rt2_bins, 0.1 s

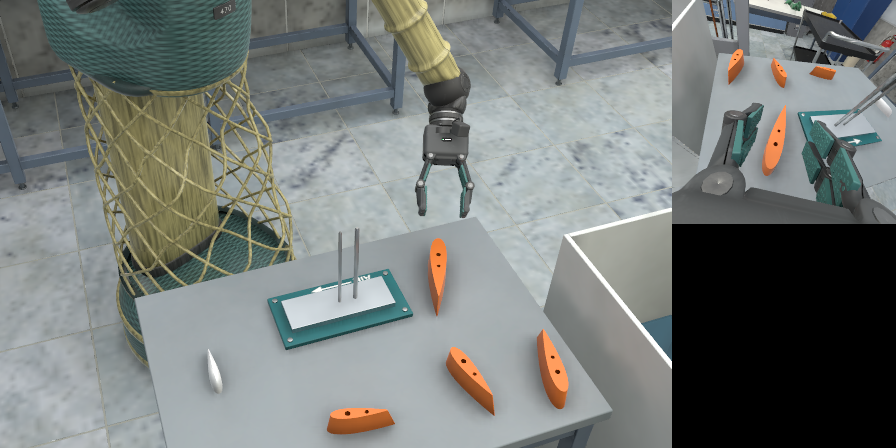R 831 -53 137, 50 -64 -58, -79 -62 0, 63. Camera 1422 -1007 1104, -49 55 -68, 74 67 0

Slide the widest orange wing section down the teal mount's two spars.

0 129 127 120 128 128 128 112
